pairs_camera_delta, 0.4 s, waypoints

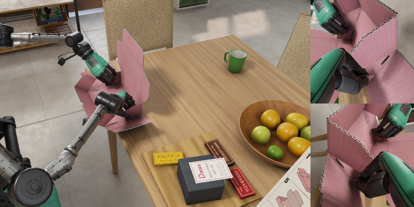R -106 41 1175, 48 50 72, -39 -60 69, 0, tips 14 35 124, 20 47 124, 4 50 124, -12 51 121, -28 51 109. L -201 -94 1329, 47 48 74, -44 -60 67, 0, tips 15 -37 124, 20 -49 125, 4 -51 124, -12 -52 121, -27 -51 109. Base. Camera 1591, 3 -76 -65

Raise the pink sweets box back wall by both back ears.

R: position x=+3 y=+10 z=+6 rotation rx=+0.1 ry=+0.6 rz=+0.9 thumb thumb_x=+8 thumb_y=+28 thumb_z=-12 index index_x=+0 index_y=-7 index_z=-3 middle middle_x=+0 middle_y=-4 middle_z=-2 ring ring_x=+0 ring_y=-1 ring_z=+0 little little_x=+1 little_y=-4 little_z=-1 | L: position x=+3 y=+5 z=+10 rotation rx=-0.2 ry=-0.1 rz=+0.0 grip=+1 thumb thumb_x=+7 thumb_y=-25 thumb_z=-11 index index_x=-1 index_y=+13 index_z=-6 middle middle_x=+0 middle_y=+4 middle_z=-2 ring ring_x=+0 ring_y=+2 ring_z=-1 little little_x=+0 little_y=+3 little_z=+0 | base forward=+0 left=+0 turn_left=+0.0
